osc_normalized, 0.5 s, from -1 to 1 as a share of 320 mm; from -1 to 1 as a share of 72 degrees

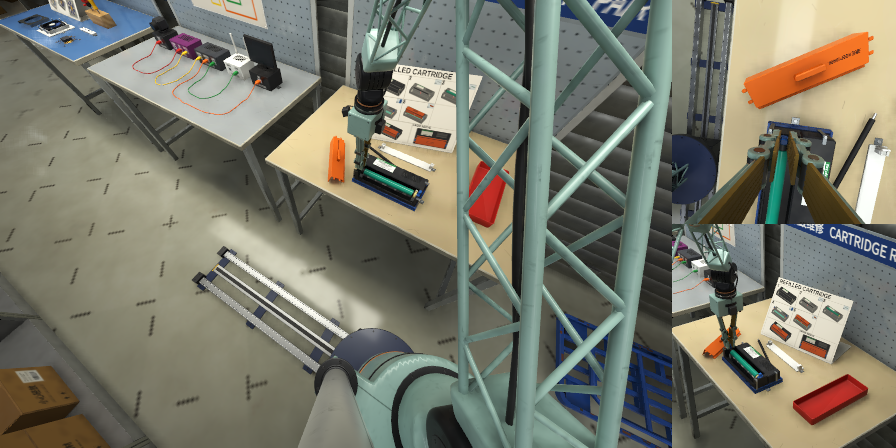R 639 504 90, 0 0 -100, 100 0 0, 12. Camera 36 245 759, 41 25 -88, 53 -85 0

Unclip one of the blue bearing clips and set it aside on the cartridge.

[0.134, -0.049, 0.058, 0.000, 0.000, 0.000, 1.00]
